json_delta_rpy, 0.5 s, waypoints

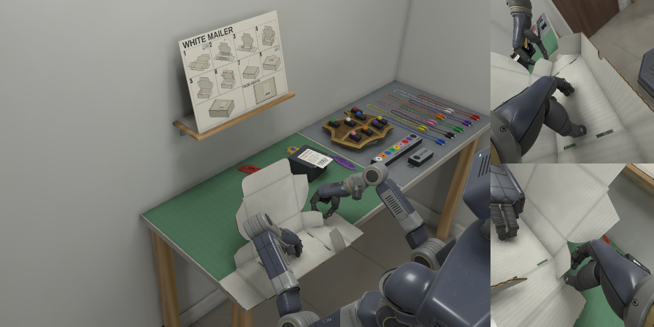R 599 -94 814, 8 21 -98, 87 46 17, 18, tips 15 31 124, 23 66 126, 6 62 126, -10 40 66, -21 39 59. L 539 117 778, 2 -1 -100, -7 100 -1, 77, tips 15 1 124, 23 -92 125, 6 -91 124, -10 -40 65, -22 -39 59. Base. Camera -263 921 1952, 64 -51 -58, -62 -78 1

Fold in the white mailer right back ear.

{"right": {"position": {"x": -2.2, "y": 58.9, "z": 9.3}, "rotation": {"roll": -2.1, "pitch": -1.1, "yaw": -16.5}, "grip": 0.13, "thumb": {"thumb_x": 0.3, "thumb_y": 2.3, "thumb_z": -0.3}, "index": {"index_x": 0.6, "index_y": -5.1, "index_z": -0.3}, "middle": {"middle_x": 0.0, "middle_y": -0.6, "middle_z": -0.3}, "ring": {"ring_x": 0.0, "ring_y": 0.0, "ring_z": 0.3}, "little": {"little_x": -0.1, "little_y": 0.0, "little_z": 0.5}}, "left": {"position": {"x": -1.2, "y": 0.9, "z": -15.5}, "rotation": {"roll": -0.5, "pitch": 0.8, "yaw": 0.0}, "grip": 0.79, "thumb": {"thumb_x": -0.2, "thumb_y": -2.5, "thumb_z": 0.4}, "index": {"index_x": -0.1, "index_y": -0.6, "index_z": 0.0}, "middle": {"middle_x": 0.8, "middle_y": -2.0, "middle_z": 1.2}, "ring": {"ring_x": -0.1, "ring_y": 0.0, "ring_z": 0.0}, "little": {"little_x": 0.2, "little_y": 0.0, "little_z": 0.1}}}
